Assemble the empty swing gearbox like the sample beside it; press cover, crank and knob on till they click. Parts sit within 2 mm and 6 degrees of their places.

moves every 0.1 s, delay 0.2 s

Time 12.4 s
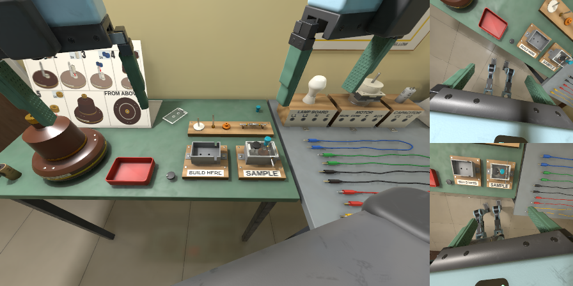C549 R540536300501600499596500529110e610483268 L462537292500600501596500528110e399501251

hold
B501502503
B504507510
B509514520
B513522530
B515527538
B517531543
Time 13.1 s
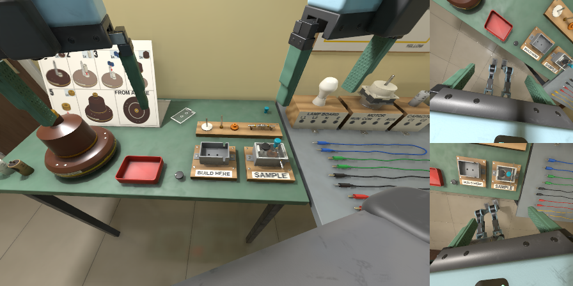C549 R540536300500600499596500529110e609483268 L462537292499600501596500528110e398501251

B518533546
B518533546
B518532544
B516529540
B513524534
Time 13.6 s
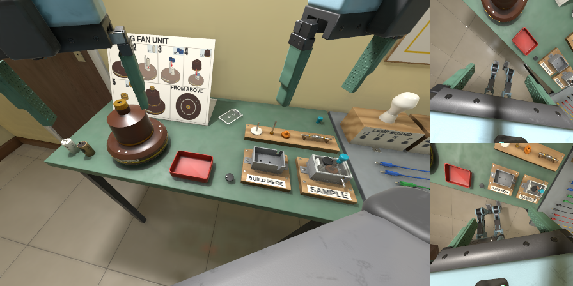C549 R540536300501600499596500529110e610483268 L462537293500600501596500528110e399501251

B510518526
B507511517
hold
hold
hold
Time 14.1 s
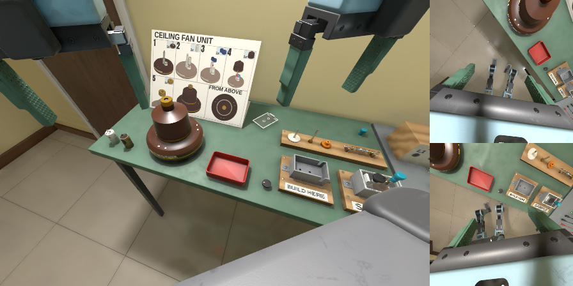C549 R540536300501600499596499529110e611483267 L462537293500600501596500528110e399501251

hold
hold
hold
hold
hold
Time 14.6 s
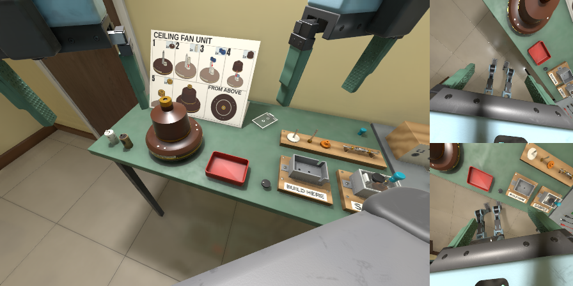C549 R540536300501600499596500529110e610483268 L462537293500600501596500528110e399501251

R507507510500495500500e508514512
R515515522500490500460e514524520
R522522532500486500460e515526518
R525525536500483500460
R525527536500482500460
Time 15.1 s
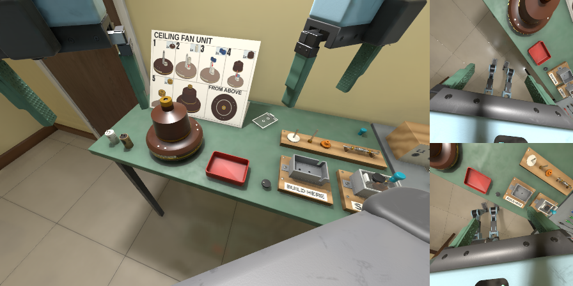C549 R546542308500600499591500542092e615491274 L462537293500600501596500528110e399501251

R524529535501482500460
R524531535501482500463
R524533535501482500500
R522534533501482499500
R521536531501482499500
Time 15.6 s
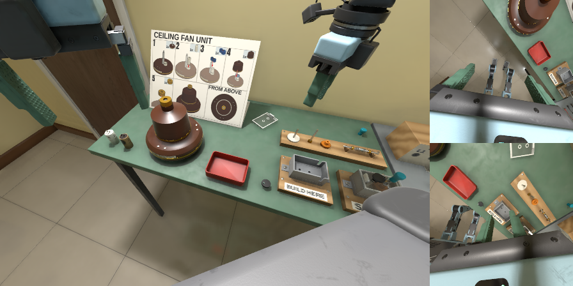C549 R560559328500600499571501571026e621504281 L462537292500600501596500528110e399501251

R519539529501482500500
R518541526500483500500
R514542521500483500500
R510541515501484500500
R505532508501489500500
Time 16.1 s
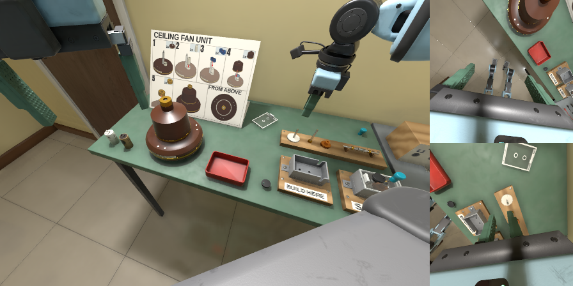C549 R570581342500600499543501590026e621514287 L462537292500600501596500528110e399501251

R502520503501494500500
R500508501
R500502500
hold
hold
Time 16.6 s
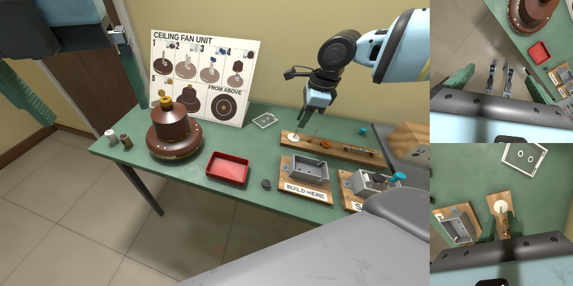C549 R571590345500600500532500595026e621517288 L462537292500600501596500528110e399501251

R500507499
R501515498499500500500
R502519498
R502518499
R500515500
R500511500
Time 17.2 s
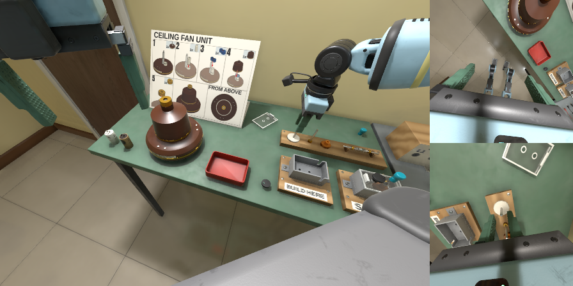C549 R572597344500600499532501595026e621520289 L462537292500600501596500528110e399501251

R500506500
hold
hold
R500500500500500500474
hold
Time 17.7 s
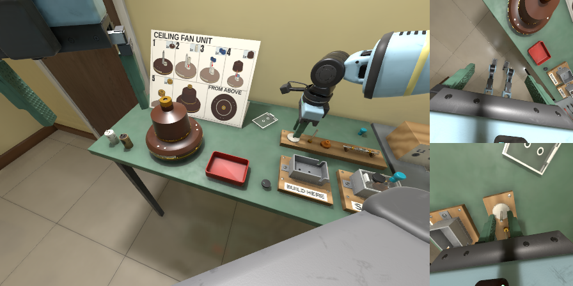C549 R572601344500600499532501595026e621521290 L462537292500600501596500528110e399501251

hold
hold
hold
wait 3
R500488500e502499498
R500474499e504495494
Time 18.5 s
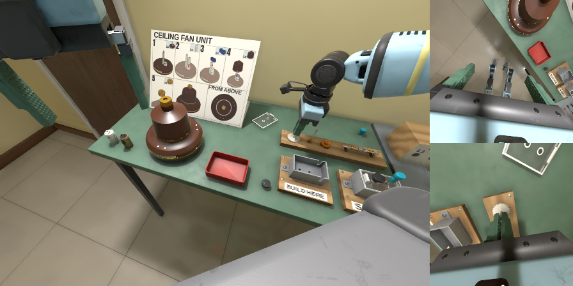C549 R572601344500600499532501595005e621521290 L462537292500600501596500528110e399501251

R499463494e505491491
R497458487e507490488
R495460477
R493467468
R492476460
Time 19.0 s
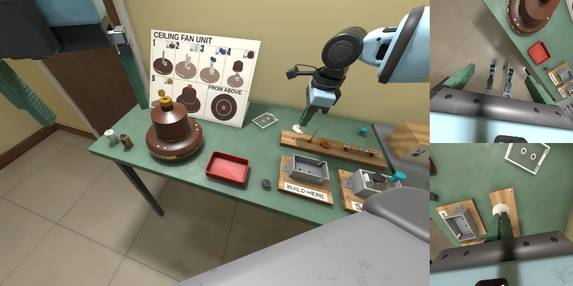C549 R571584340500600500532500595005e625516284 L462537292500600501596500528110e399501251

R491484456
R491491454
R491499455
R493516467499500501500
R496532481
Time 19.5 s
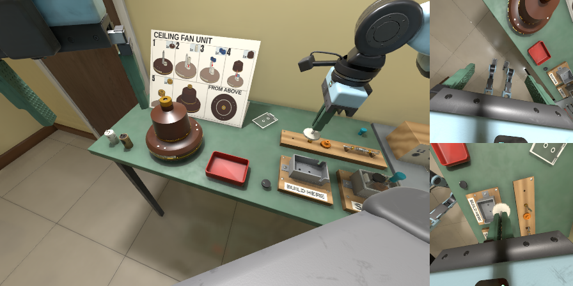C549 R566574317500600500532500595005e632518275 L462537292500600501596500528110e399501251

R498540492
R499539498
R499529500e500510505
R500518500
R500508500
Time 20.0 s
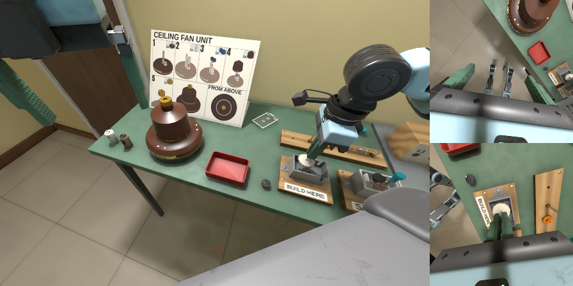C549 R565591309500600499532501595005e633524276 L462537292500600501596500528110e399501251

hold
hold
R500501500
R500503500
R500504500
R500504500
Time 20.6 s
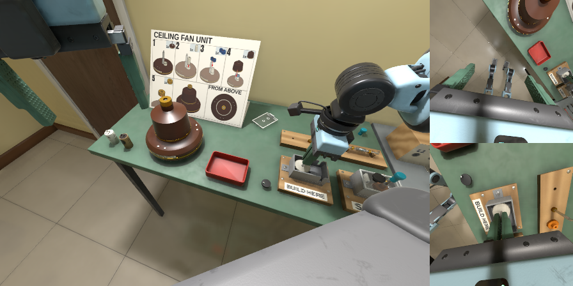C549 R565595309499600499532501595005e633525277 L462537292500600501596500528110e399501251

R500504500
R500505500
R500505500
R500504500
R500504500
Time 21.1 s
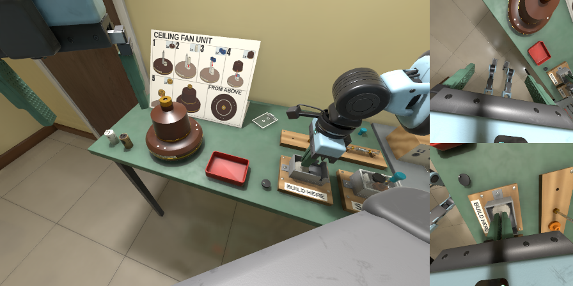C549 R565597309499600499532501595005e633525278 L462537292500600501596500528110e399501251

R500504500
R500500500
hold
hold
hold
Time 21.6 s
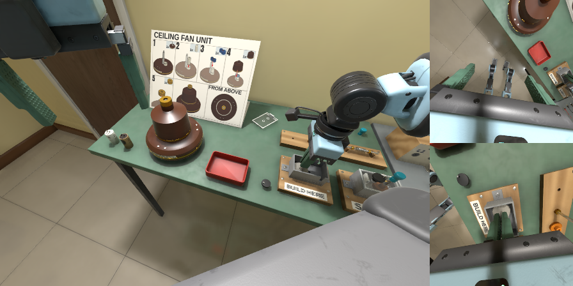C549 R565598309500600499532501595005e633525278 L462537292500600501596500528110e399501251

hold
hold
R500500500500500500514
hold
hold
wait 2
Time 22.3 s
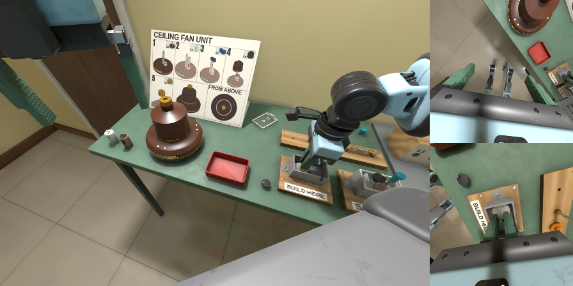C549 R565598309499600499532501595019e633525278 L462537292500600501596500528110e399501251

R501490501
R502478502
R509476513
R520482529500500499508
R526490540
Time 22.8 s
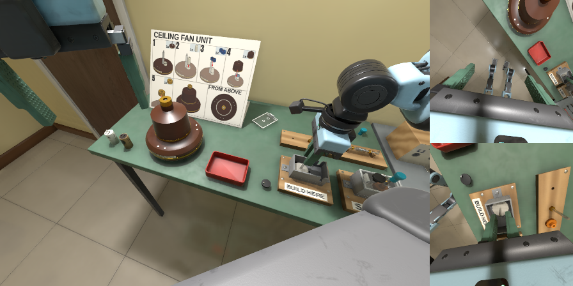C549 R567591312499600499532501595019e634524276 L462537292500600501596500528110e399501251

R528496542
R528500541
R526503539
R521504530
R514505520
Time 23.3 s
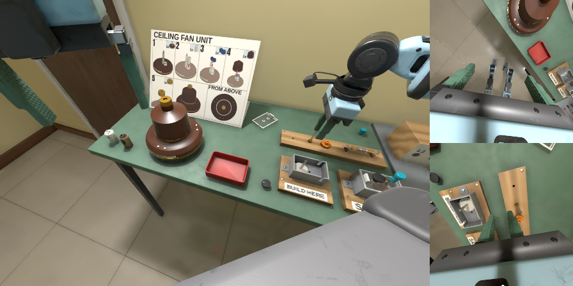C549 R581588334500600499532501595027e632523278 L462537292500600501596500528110e399501251

R507504511
hold
R500500500500500499500
hold
hold
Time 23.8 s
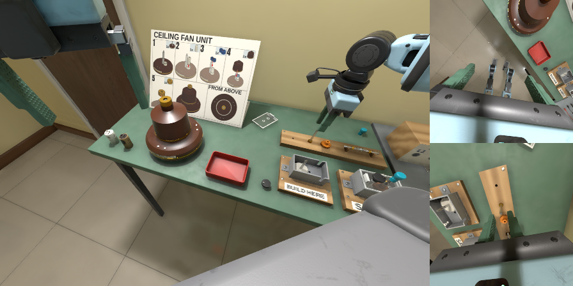C549 R585590340500600499532501595027e631523279 L462537292500600501596500528110e399501251

R500507500
R499516500
R499519500
R499515500
R499509500
